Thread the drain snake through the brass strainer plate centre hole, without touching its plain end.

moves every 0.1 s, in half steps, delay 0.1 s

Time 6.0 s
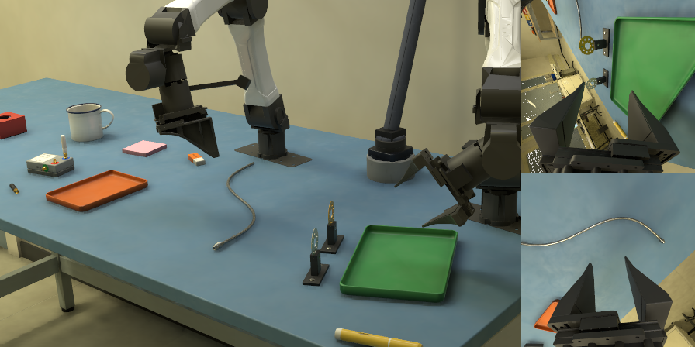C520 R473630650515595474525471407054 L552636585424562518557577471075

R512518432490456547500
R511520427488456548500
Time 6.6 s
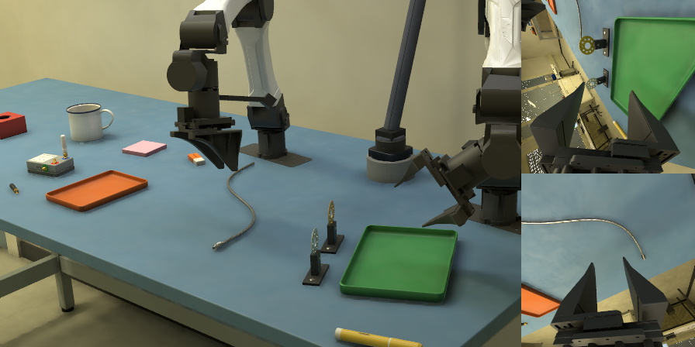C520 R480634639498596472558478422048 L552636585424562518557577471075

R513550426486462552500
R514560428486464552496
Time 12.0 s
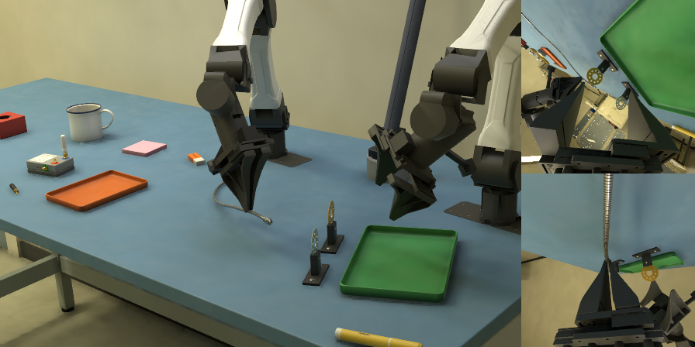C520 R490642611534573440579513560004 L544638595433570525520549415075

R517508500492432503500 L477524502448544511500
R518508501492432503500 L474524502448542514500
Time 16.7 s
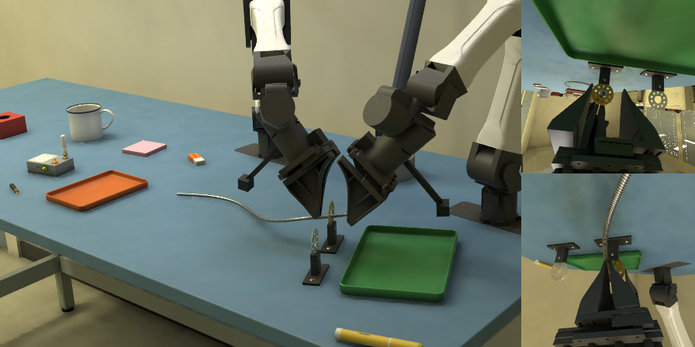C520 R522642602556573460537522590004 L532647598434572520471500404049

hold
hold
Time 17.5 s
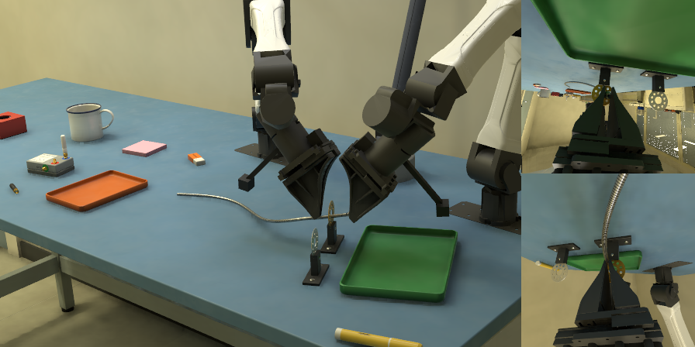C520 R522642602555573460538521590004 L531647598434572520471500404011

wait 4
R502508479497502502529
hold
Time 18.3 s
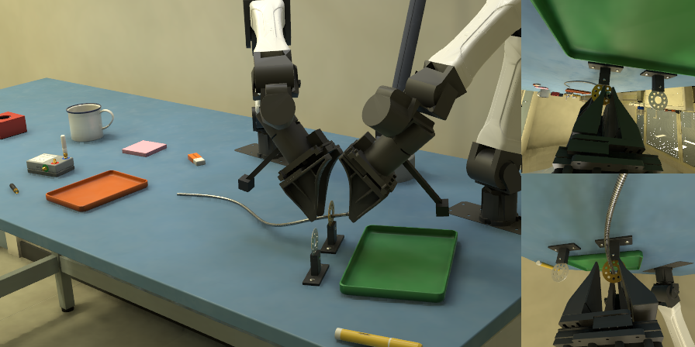C520 R521642601555573460538521590033 L531647598434572520471500404011

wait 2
R497484490496500501500 L501492494497500502500
R489444498492498499500 L526498498500502500500
R476412508 L552502496500502497500
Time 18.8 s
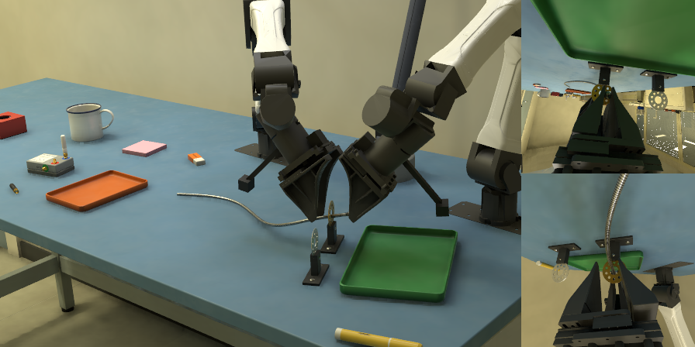C520 R521642601555573460538521590033 L531647598434572520471500404011

R459388518492496499500 L574506493501504494500
R442372525 L594516493500504490500
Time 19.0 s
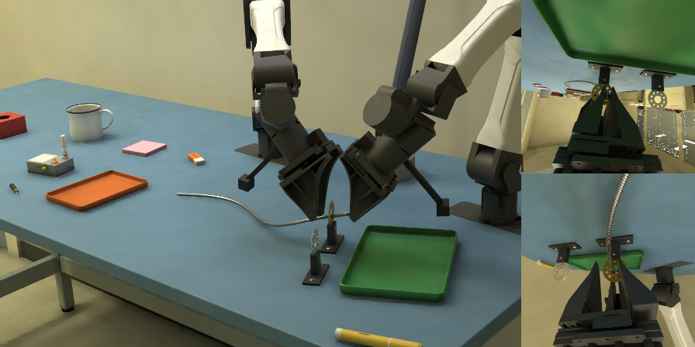C520 R521641601555573459538522590033 L532646597433572519472499404011

R425364530 L602528497502506486500
R422376535 L604536503503508483500
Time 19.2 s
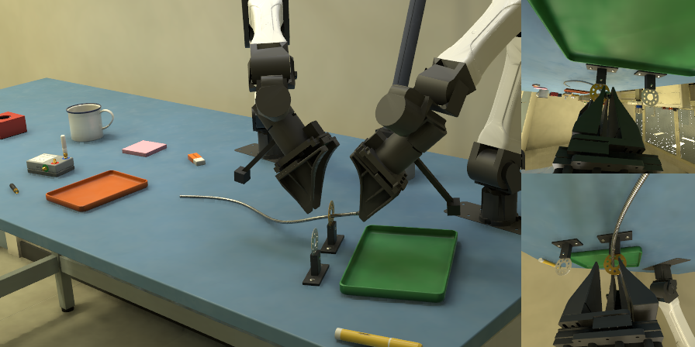C520 R518636602555573459538522590033 L537646594433572517473498404011

R431398541 L604540503503508483500
R448426544 L601546505501508482500
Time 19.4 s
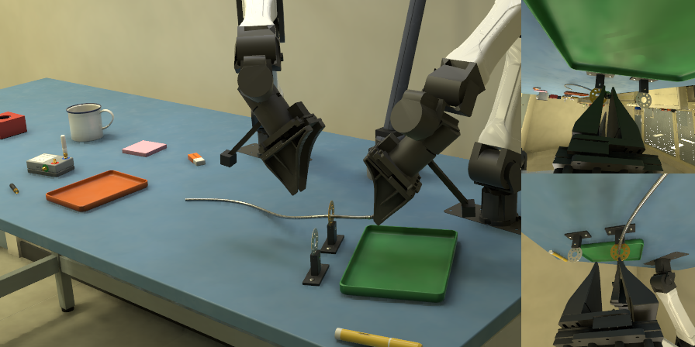C520 R511627602554572456539525589033 L543647593435574517474498404011

R465446540 L596552506502508479500
R482458533 L584550510502508479500
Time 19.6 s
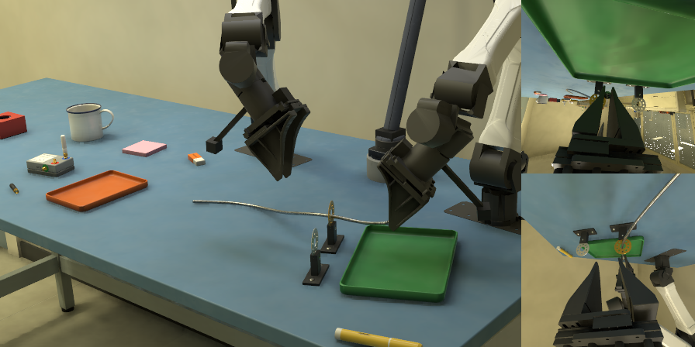C520 R505623604554572456539525588033 L549650591437576516474499403011

R493462525498494497500 L567544510502508479500
R502462516 L550536510
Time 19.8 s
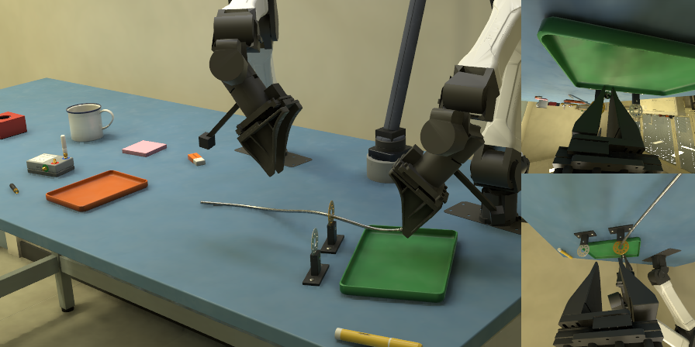C520 R503622607554573458539523589033 L554652591440578516474500404011

hold
hold
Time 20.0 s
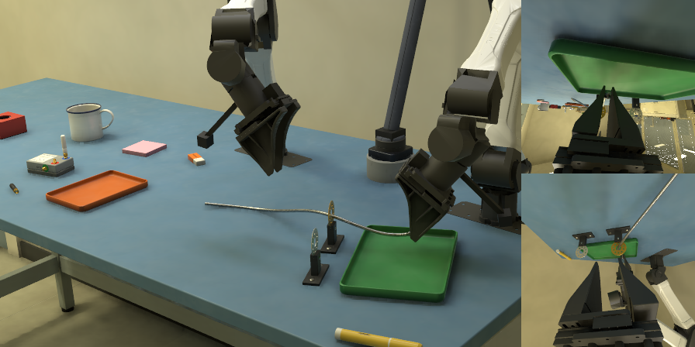C520 R503622608555573459538522590033 L557654591442580517472500404011

hold
hold
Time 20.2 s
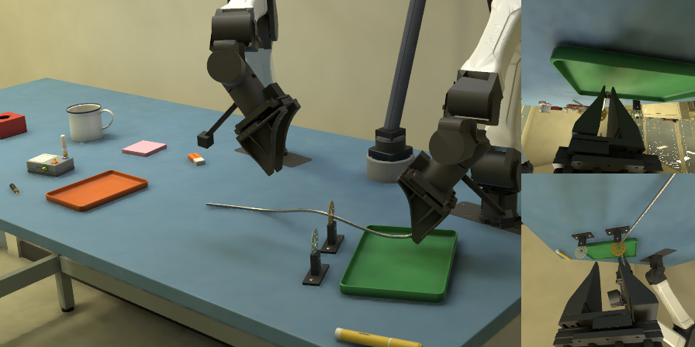C520 R503622608555573459538522590033 L558655591443580517471500404011

hold
L524516509503500490530
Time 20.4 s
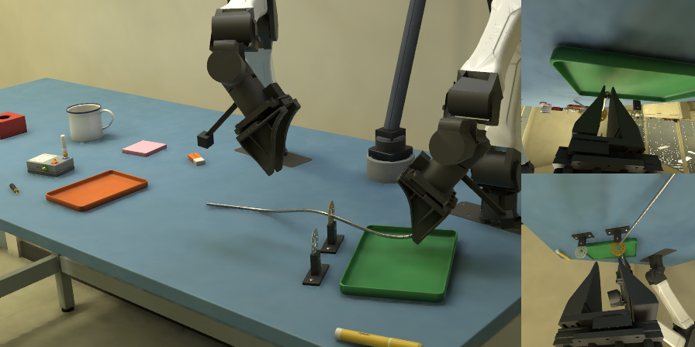C520 R503622608555573459538522590033 L558655591443580517470500404011

hold
hold
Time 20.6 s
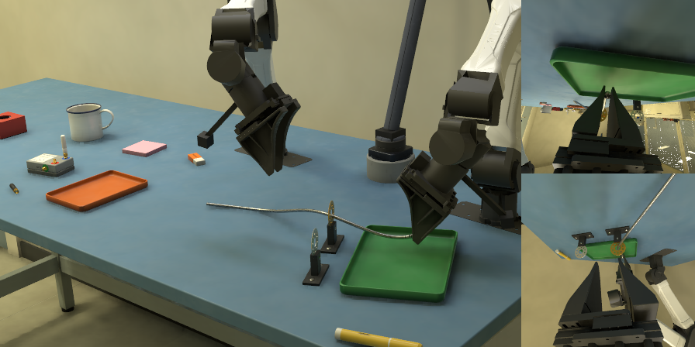C520 R503622608555573459538522590033 L558655591443580517470499405022

hold
hold
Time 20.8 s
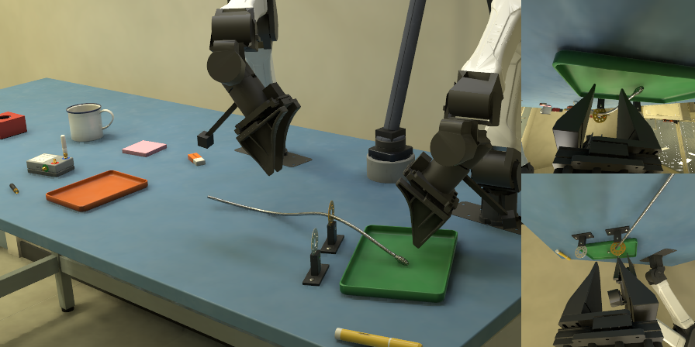C520 R503622608555573459538522590033 L559655591444581517470500404041

L510490503502500496500
L495456494498500501500
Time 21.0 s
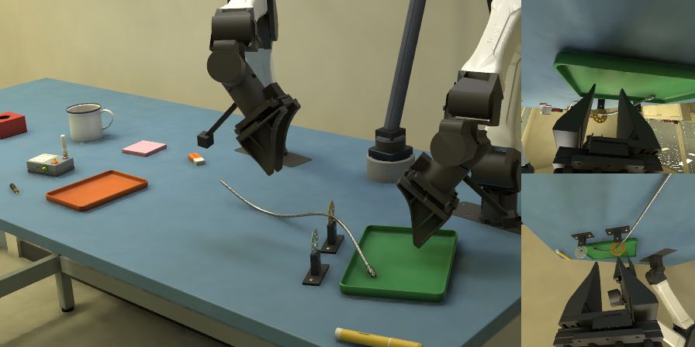C520 R503622608555573459538522590033 L559655591444581517470500405041

L490420490496500505500
L485384486494500509500
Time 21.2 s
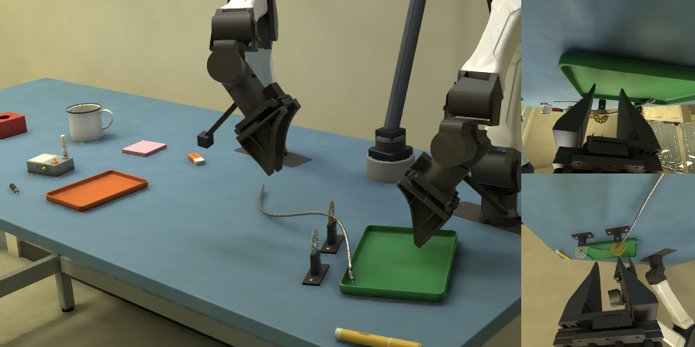C520 R503622608555573459538522590033 L559655592445581519470502405041

L489372488496500511500
L502384503
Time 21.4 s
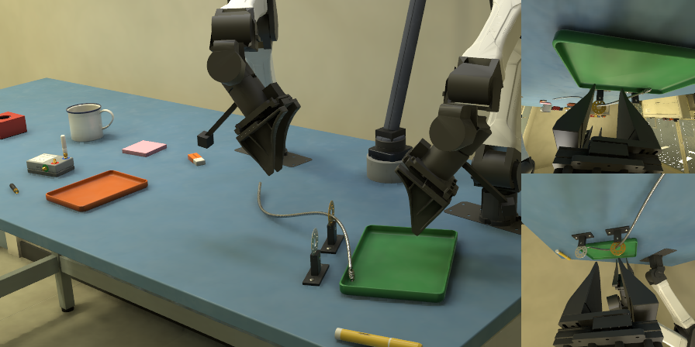C520 R503622608555573459538522590033 L557646589442580515470497405041

L517414517
L524440522
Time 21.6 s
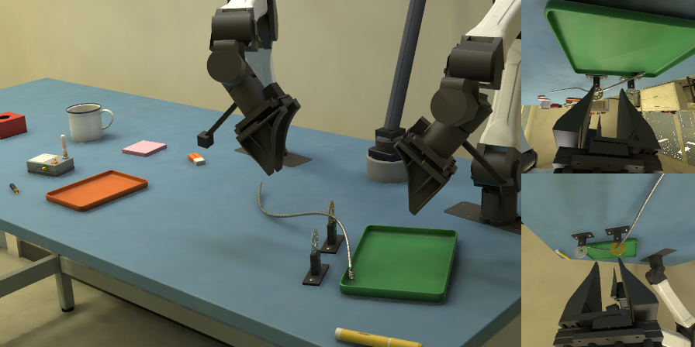C520 R503622608555573459538522590033 L556638587440579513471493405041

L521460522
L513472518
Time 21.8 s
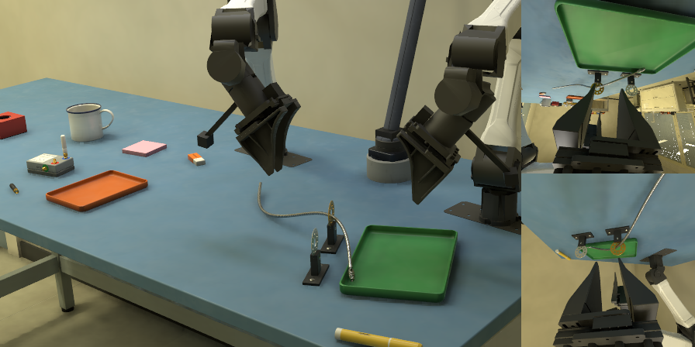C520 R503622608555573459538522590033 L558634588441579514471496404041

hold
hold
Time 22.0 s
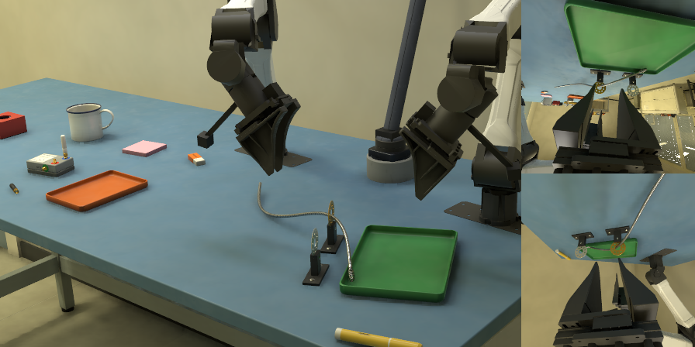C520 R503622608555573459538522590033 L559633589442580516471498404041

hold
hold
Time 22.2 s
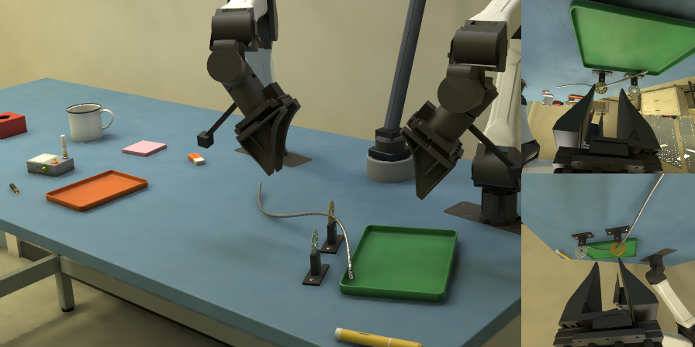C520 R503622608555573459538522590033 L560633590443580517471499404041

hold
hold
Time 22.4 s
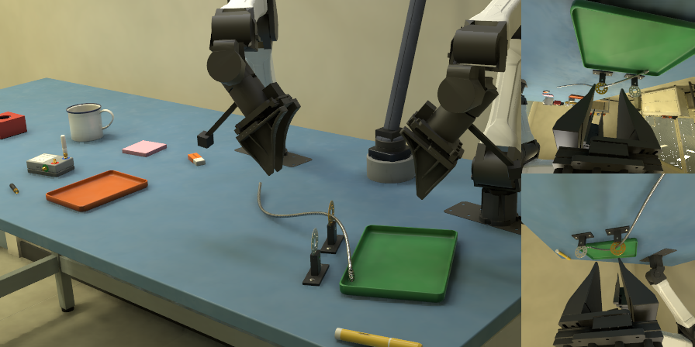C520 R503622608555573459538522590033 L560633590443580517471500404041

hold
hold
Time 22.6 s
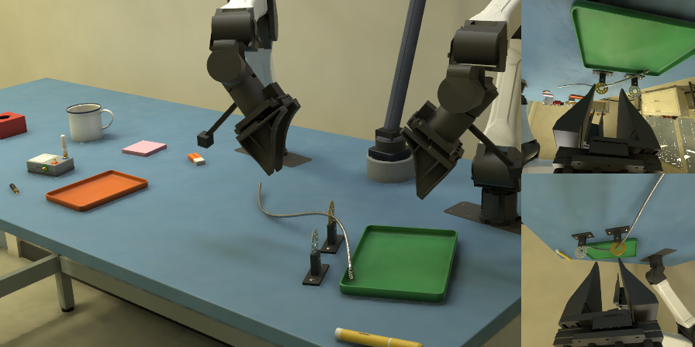C520 R503622608555573459538522590033 L560633590443580517471500404041

hold
hold
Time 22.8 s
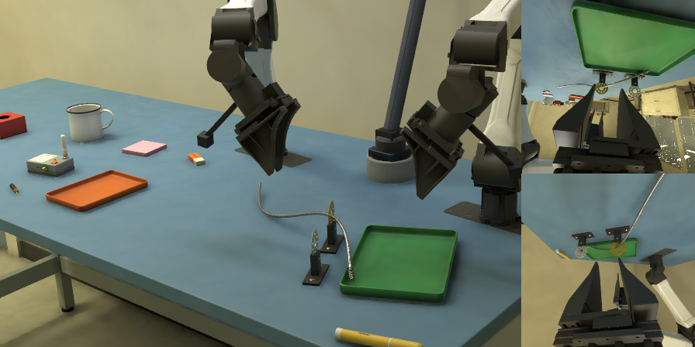C520 R503622608555573459538522590033 L560633590443580517471500404041

hold
hold
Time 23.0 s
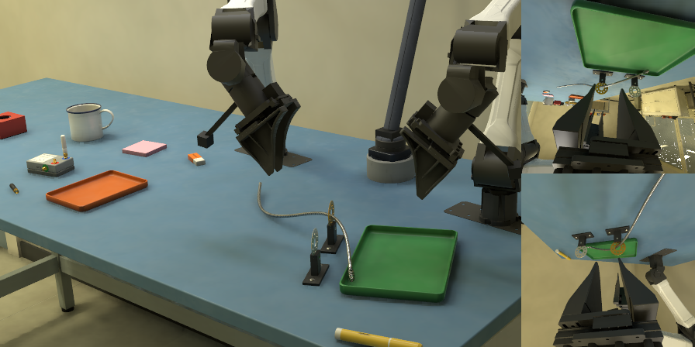C520 R503622608555573459538522590033 L560633590443580517471500404041

done
